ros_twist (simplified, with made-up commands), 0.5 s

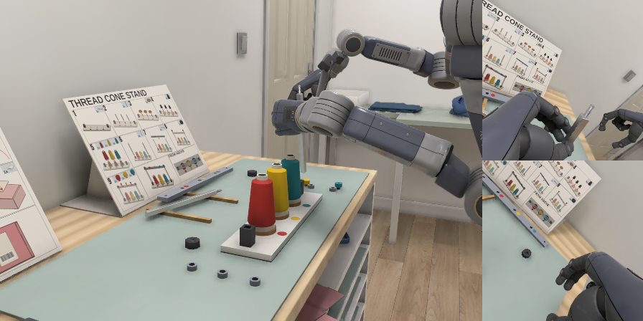R 488 -290 169, 0 0 -100, 98 19 0, 41, tips 15 19 125, 24 75 125, 6 75 125, -10 40 66, -21 39 60. L 428 -40 212, 4 -96 -27, -100 -3 -3, 4, tips 15 -37 124, 23 -57 126, 5 -55 124, -10 -43 56, -22 -42 51. Base. Camera 117 961 372, 40 -88 -25, -91 -42 0

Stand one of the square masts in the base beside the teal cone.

right_twist: {linear: {x: 0.000, y: 0.000, z: 0.000}, angular: {x: 0.00, y: 0.00, z: 0.00}}
right_gripper: {position: 0.041}
right_thumb: {thumb_x: 0.000, thumb_y: 0.000, thumb_z: 0.000}
right_index: {index_x: 0.000, index_y: 0.000, index_z: 0.000}
right_middle: {middle_x: 0.000, middle_y: 0.000, middle_z: 0.000}
right_ring: {ring_x: 0.000, ring_y: 0.000, ring_z: 0.000}
right_little: {little_x: 0.000, little_y: 0.000, little_z: 0.000}
left_twist: {linear: {x: -0.007, y: 0.007, z: 0.004}, angular: {x: 0.42, y: 0.00, z: 0.09}}
left_gripper: {position: 0.000}
left_thumb: {thumb_x: 0.000, thumb_y: 0.000, thumb_z: 0.000}
left_index: {index_x: 0.000, index_y: 0.000, index_z: 0.000}
left_middle: {middle_x: 0.000, middle_y: 0.000, middle_z: 0.000}
left_ring: {ring_x: 0.000, ring_y: 0.000, ring_z: 0.000}
left_little: {little_x: 0.000, little_y: 0.000, little_z: 0.000}
cmd_vel: {linear: {x: 0.000, y: 0.000}, angular: {z: 0.000}}
